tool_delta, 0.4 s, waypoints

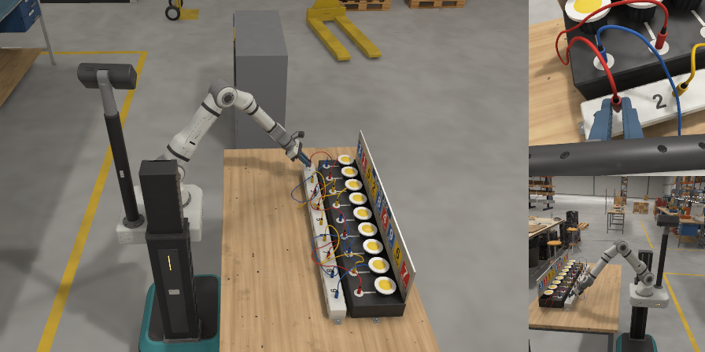R 228 1382 1875, 70 71 -11, -15 0 -99, 12. Base. Camera 1480, 1 62 79, 100 -1 0

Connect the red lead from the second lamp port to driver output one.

R499500503500501500489 B500500500
